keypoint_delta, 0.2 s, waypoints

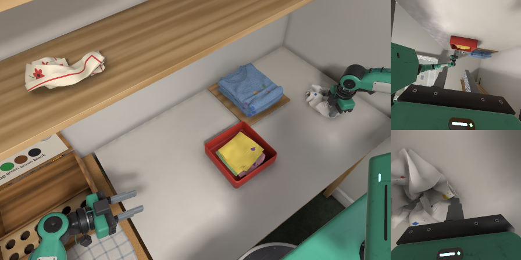R 516 920 710, -1 100 0, 13 0 -99, 0. L -218 730 277, 81 35 46, -49 0 87, 41. Base. Camera 938, -5 81 58, 100 7 0

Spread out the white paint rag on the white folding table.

R500485499 L500500500 B500500500
